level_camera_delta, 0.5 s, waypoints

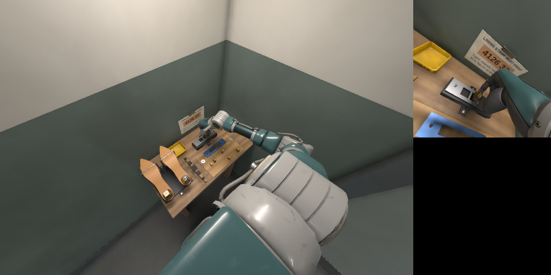R -13 690 510, 0 100 0, -66 1 75, 5, tips 15 32 124, 16 58 125, 7 45 63, -10 42 56, -22 42 51. Base. Head -42 55. Camera 1581, 0 82 57, 100 0 0

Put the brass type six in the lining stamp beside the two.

R497502505501501501495t501510497i501490497m500500500r500500500l500500500 B500500500
